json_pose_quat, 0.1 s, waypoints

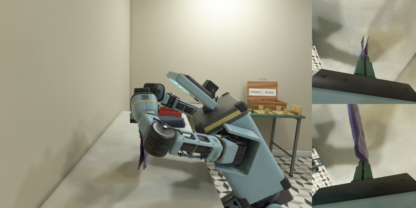R 464 -102 234, 0 16 -99, 100 -4 -1, 3. L 474 100 237, -1 -16 -99, 100 -4 0, 3. Base. Camera 315 1151 597, 9 -98 -19, -100 -10 3
{"right": {"position": [0.464, -0.102, 0.234], "rotation": [0.059, -0.719, -0.690, -0.054], "gripper": 0.003}, "left": {"position": [0.474, 0.100, 0.237], "rotation": [0.054, 0.717, 0.692, -0.057], "gripper": 0.003}, "base": [0.000, 0.000, 0.000]}

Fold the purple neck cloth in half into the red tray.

{"right": {"position": [0.459, -0.086, 0.246], "rotation": [0.054, -0.755, -0.651, -0.054], "gripper": 0.000}, "left": {"position": [0.489, 0.114, 0.248], "rotation": [0.047, 0.752, 0.655, -0.058], "gripper": 0.000}}
